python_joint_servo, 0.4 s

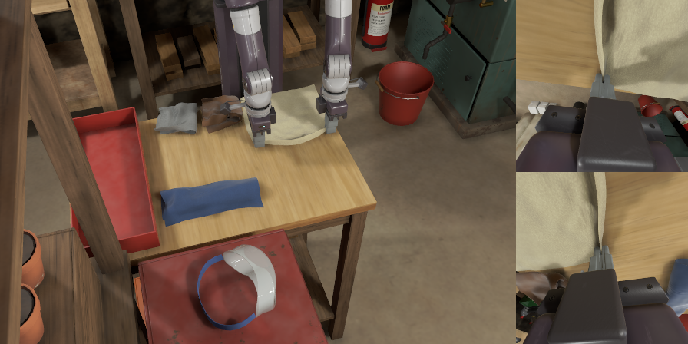R joints -8 79 -1 77 1 27 -80, 513 -125 813, -4 0 -100, 100 -5 -4, 2. L joints -12 70 19 63 1 29 -78, 511 89 813, -3 0 -100, -100 -1 3, 2. Torso joints 816. Base. Camera 1576 -361 1874, -66 14 -74, 24 97 -3
right.servo_j([-0.137, 1.387, -0.024, 1.340, 0.018, 0.476, -1.402])
right.gripper.move(0.002)
left.servo_j([-0.214, 1.230, 0.329, 1.093, 0.017, 0.514, -1.363])
left.gripper.move(0.002)
torso.move(0.816)
base.move(0.000, 0.000, 0.000)

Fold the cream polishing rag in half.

right.servo_j([-0.140, 1.340, -0.006, 1.398, 0.019, 0.447, -1.401])
left.servo_j([-0.217, 1.180, 0.353, 1.143, 0.016, 0.490, -1.368])
left.gripper.move(0.001)
